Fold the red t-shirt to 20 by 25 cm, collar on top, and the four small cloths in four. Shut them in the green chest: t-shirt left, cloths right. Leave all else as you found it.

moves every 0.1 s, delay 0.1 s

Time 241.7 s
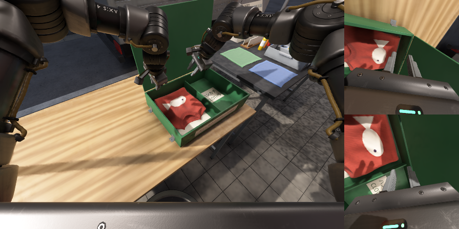C552 R524602400467590529453457578030e579527326 L479602372489592537444463574030e436515323 E500552

R516514482494499492504 L510514478490501497510
R518516479493500491500 L512516475488501497500
R518516479493500491504 L512516475488500497504
R518516479493499491500 L512516475488500497500
R518516479493499491504 L512517475488501497504e502510503
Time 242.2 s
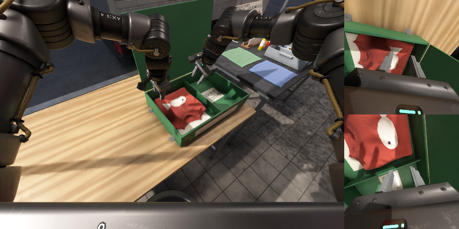C552 R532609391479596520448472581044e580526326 L484609361494598521443479580044e436519324 E500552

R518516479493499491500e495497500 L512517475488501496500
R516516480493499492500 L511515476489501497500
R513512485495500493500 L509512481491500497500
R508508489497500495500 L506508488494500498500
R504503495 L503504494
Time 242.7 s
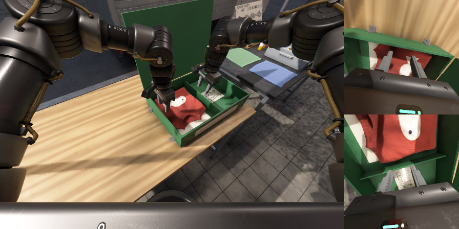C552 R540617381493599509444489582048e578525326 L490617350500600502444498583048e437525326 E500552

R502501498499500499503 L501500497499500500503
L500499499
hold
hold
hold
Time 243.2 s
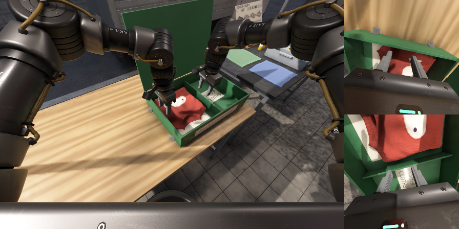C552 R542618380495600507444492582051e578525326 L491618348500600499443501582051e437526327 E500552

hold
R500501500 L500501500
R500503500 L500503500
R500505500 L500506500
R499506500 L500507500
R500507500 L500506500
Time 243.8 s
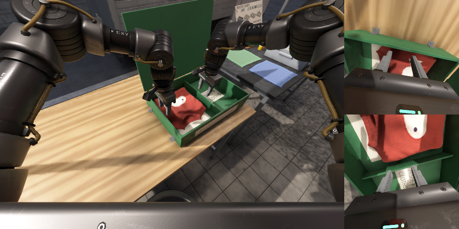C552 R541619380495600507444492582051e578526326 L491619348500600499443501582051e437527327 E500552

R500506500 L500506500
R500506500 L500506500501500500500
R500506500 L500506500
R500506500 L500506500
R500506500 L499506500
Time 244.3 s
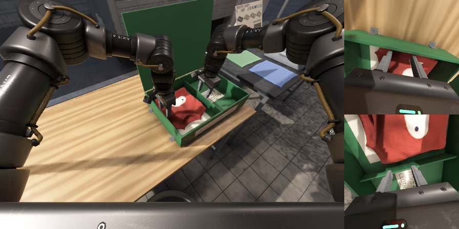C552 R541623380495600507444492582051e577528327 L491623348500600500443500582051e438529327 E500552

R500506499 L500506500
R500506499 L500506499
R500506500 L500506499
R500506500 L500506500
R499506500 L500506500
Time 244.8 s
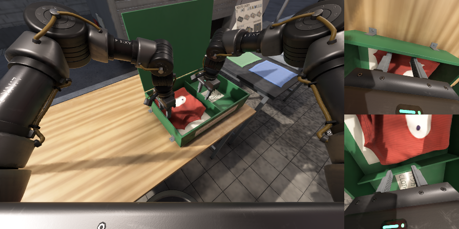C552 R541626380495600507444492582051e577531327 L490626348500600500443500583051e438531328 E500552

R499505500 L500506500
R500506500 L500506500
R500506500 L500505500
R500506500 L500506500
R500506500 L500506500
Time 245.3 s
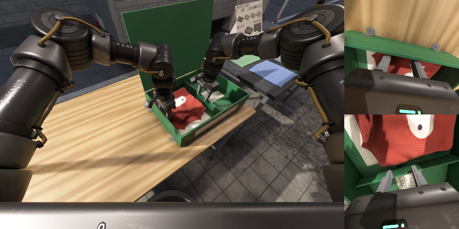C552 R541629380495600507444492582051e577533328 L490629348500600500443500582051e438534328 E500552

R500506500 L500506500
R500506500 L500505500
R500505500 L500506499
R500505499 L500506499
R500506499 L500506499
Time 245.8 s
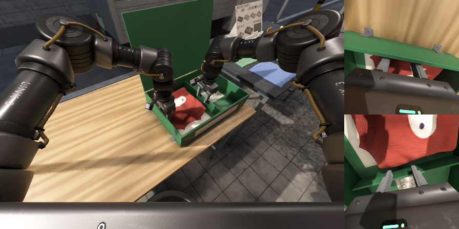C552 R541632380495600507444492582051e577535328 L491632348500600500443500582051e438536329 E500552

R500506500 L500506500
R500506500 L500506500
R500506500e502508501 L500506500
R500506500e503510501 L499506500
R500506500 L499506500
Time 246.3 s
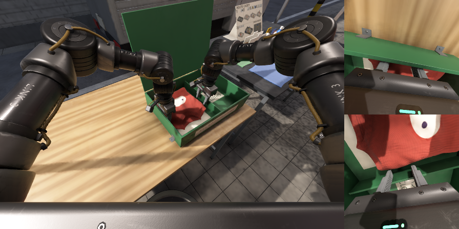C552 R541635380495600507444492582051e577538329 L491635348500600500444500583051e439538329 E500552

R500506500 L500506500
R499506500 L500506500
R500506500 L500506500
R500506500 L500506500e502501500
R500505500500500501497 L500505500501500500497
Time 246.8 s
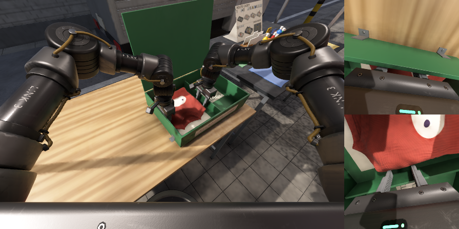C552 R541638380495600507444492582051e577541329 L490638348500600500443500583051e439541329 E500552

L500503500501500500509
R500501500
hold
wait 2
R500500499
R500500499500500500503
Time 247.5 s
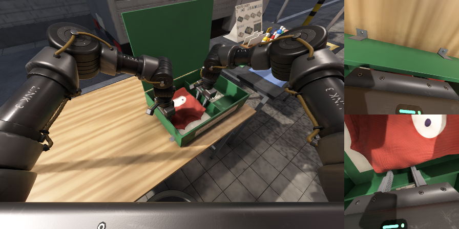C552 R541639380494600507444491582048e577542329 L490639348500600501443500582050e439541329 E500552

hold
hold
R499500499500500500497 L501500501
R497500498 L503500502
R495500497 L505500503
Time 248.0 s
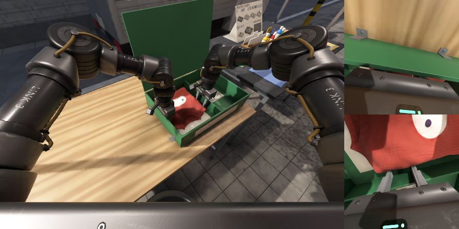C552 R541639380494600507444491582049e577542329 L491639349500600501443500582050e440541329 E500552

R494500496501500499500 L507500504499501500500
R494500495 L508500504
R494500495 L507500504
R495500496 L505500503
R496500498500500500503 L504500502
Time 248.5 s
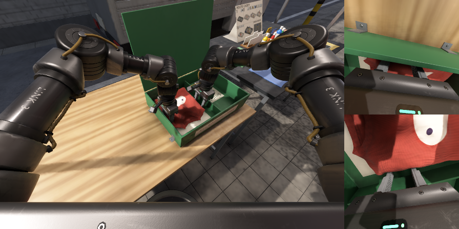C552 R538639378495600508444491582048e577542329 L494639351500600500444500583050e443542329 E500552

R498500499500500500503
R499500499500500500503
hold
R500500500500500500497 L500500500
hold
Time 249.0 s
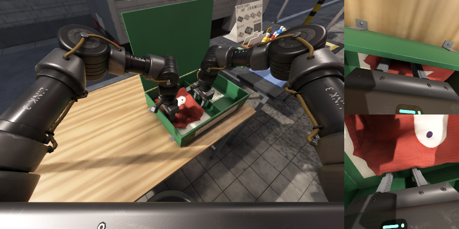C552 R537639377495600508444491582048e576542329 L495639351500600500444500583050e444542329 E500552

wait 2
R501494500 L499495499500500501500
R501488500 L498489499
R502481501499500500503 L498481499500499500500
R502478501 L499477499500499500500
R501473502501500501500 L500474501502500500500
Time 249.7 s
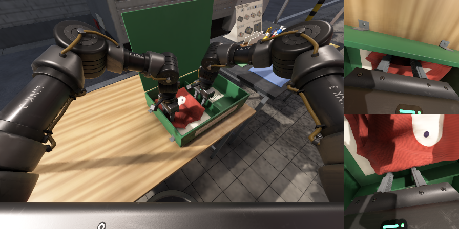C552 R538636377495600507444491582048e577539329 L494636351500600500444500583050e444539329 E500552

R500472502503500502497 L502472502503500501500
R500471503503500503500 L504471504504500501500
R499471504503499502500 L506470506504500501500e507476494
R498471506503500502500 L506471508504500501500
R496472506503500502500 L506473509504500501500
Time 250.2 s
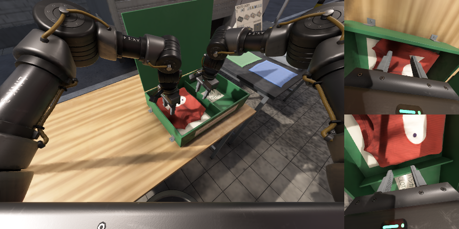C552 R538621379492599511444486582048e581530327 L495621352499600505444495582050e444529327 E500552

R496473505504500503500 L506473510505500502500
R496472506505500504500 L507473511506500502500
R496473506505500504503 L508473511506500502500
R496474506505500503500 L509474511505499502500
R495477506505500503500 L508476512505499502500
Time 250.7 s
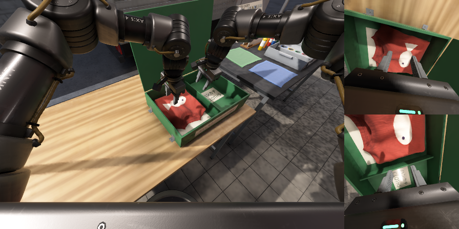C552 R536608382487597518445477580048e584523324 L499608358496599514444486582050e449520323 E500552

R496480506504500503500 L507481511504500501500
R497485504503500502500 L505486509503500501500
R498490503502500502500 L504490507503500501500
R499495502 L502494504
R499498501
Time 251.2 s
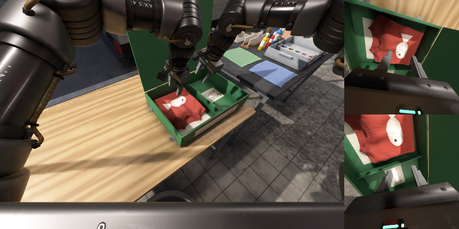C552 R534599384483595525446470579051e587519322 L502599363493598520444480580050e455515320 E500552

hold
hold
hold
R499505499499500499504 L498505499499500499505
R497510498498500498515 L496511498498500499516
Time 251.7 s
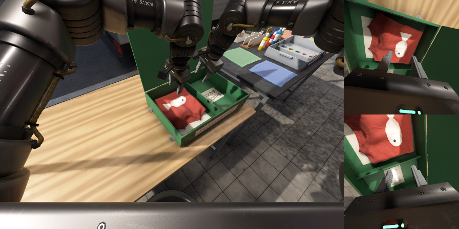C552 R534598385482595525446470579051e587519322 L502598363493598521444479580050e455515320 E500552

R495517498496500498500 L493517498496500498500
R494522498495500497520 L491521499495500498522e490511506
R495526497494500497500 L491525498495500498500
R494527497493500497512 L492527498495501498513
R495527498493500497500 L493527498494501497500
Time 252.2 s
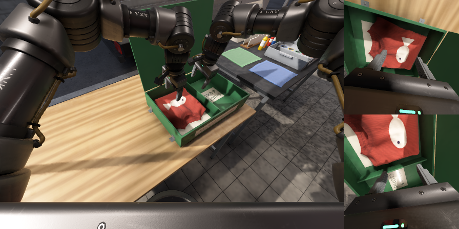C552 R532607384486597518445477580078e581524325 L499607362496599515443486581078e451520323 E500552

R495528498493500496506 L494528498494500497506
R496528498494500496500 L495529498495500497500
R498529498495500497500 L497529499496500498500
R498528499496500497500 L499528499497500498500
R499528499496500497503e480518504 L500528499498500499503
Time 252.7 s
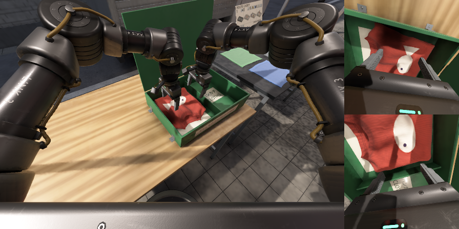C552 R530621383492599507444490582096e570533329 L496621361501600505443496582096e447531327 E500552

R499526499497500498500e482517503 L500526499498500499500
R499522499497500498500e486515502 L499522499
R500517499 L500517500499500499500
R499511500499500499500 L501512500
R500507500
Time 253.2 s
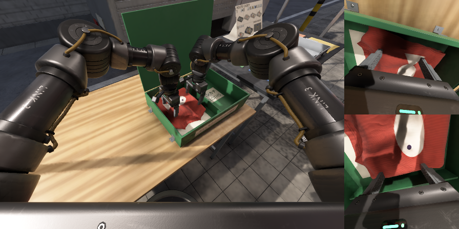C552 R529633382496600501444497583099e561542330 L496634361502600502443500582099e447540328 E500552

L500502499
hold
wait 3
R500500500 L500500500
R500501500
L500501500
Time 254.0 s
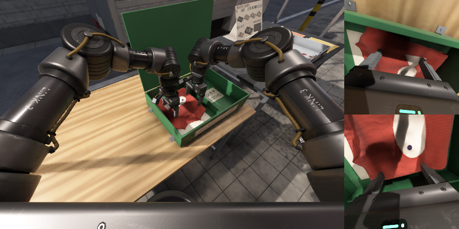C552 R529635382496600500444498583099e560543330 L496635361503600502443500582099e447541329 E500552

R500501499 L500502500
R500501499
R500502500 L500501500
L500501500
R500501500
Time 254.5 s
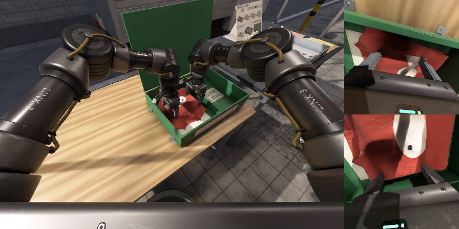C552 R529636382496600500444498583099e560544330 L496636361503600502443500582099e447542329 E500552

R500501500 L500501500
L500501500
R500501499
R499502498 L499501498
R497502496 L498501496
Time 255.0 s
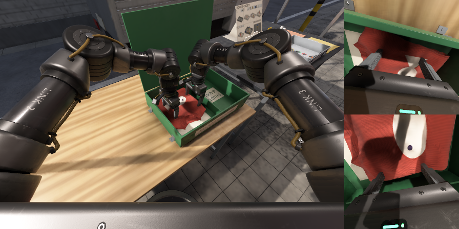C552 R529637382496600500444498583099e560544330 L496637361503600502443500582099e447542329 E500552

R496501494 L497502495
R496500494 L497501494
R496501494 L497501494
R496501494 L497501494
R496501493 L496501494
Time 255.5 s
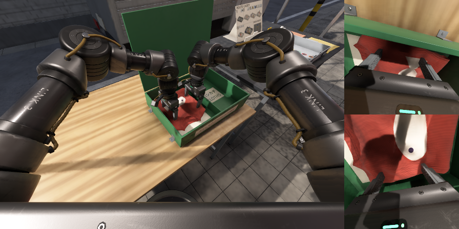C552 R528637380496600500444498583099e561544330 L495637359503600502443500582099e445542329 E500552

R496501493 L496501494
R496501493 L497501494
R496501493 L497502494
R497501495 L498501495
hold
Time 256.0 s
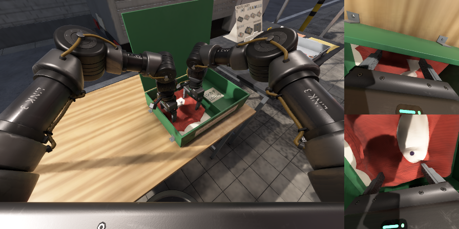C552 R526638376496600500444498583099e563544330 L494638356503600502443500582099e442542329 E500552

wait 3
L499500500
R499501500 L499501500
R499503500 L500503500
R499505500 L500505500
R500506500 L500506500
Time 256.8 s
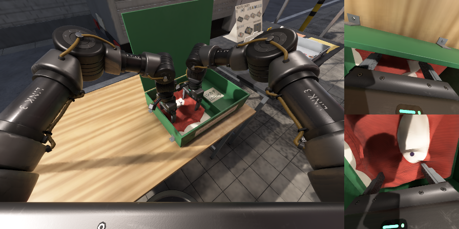C552 R525639376496600500444498583099e563544330 L493639355503600502443500582099e442542330 E500552

R500505500 L500506500
hold
L500503500
hold
L500502500
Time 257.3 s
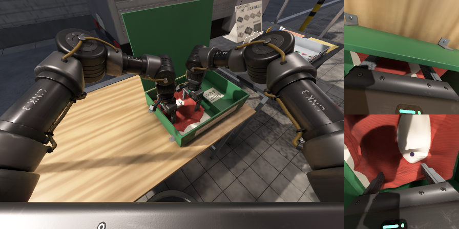C552 R525640376497600500444498583099e562545331 L493640356503600502443500582099e442544330 E500552

R500503500
hold
R500502500
R499502499
R497502498 L499503499
R496502498 L497503498
R495502497 L497502498
R495502497 L496502498
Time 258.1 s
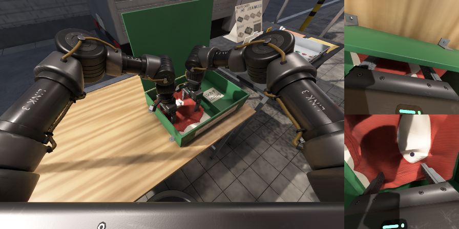C552 R524640376497600500444498583099e562545331 L493640355503600502443500582099e441544330 E500552

R495502497 L497502498
R495502497 L497503498
R495502497 L497503498
R496502497 L496502498
L497502498499500500500
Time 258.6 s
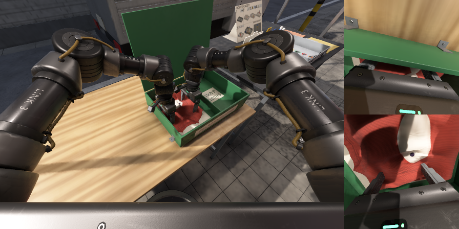C552 R522640374497600500444498583099e561545331 L492640354503600502443500582099e440544330 E500552

hold
hold
hold
R498502499 L498502499
R496502498 L497502498
R495502497 L496502498
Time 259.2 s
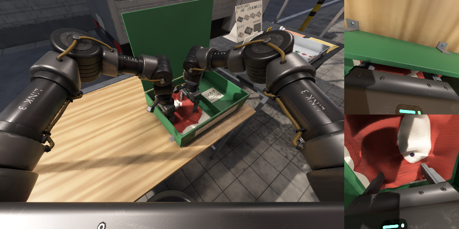C552 R522640374497600500444498583099e561545331 L491640354503600502443500582099e439544330 E500552

R495502497 L496502498
hold
L498502499
hold
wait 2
R499497500 L499497500
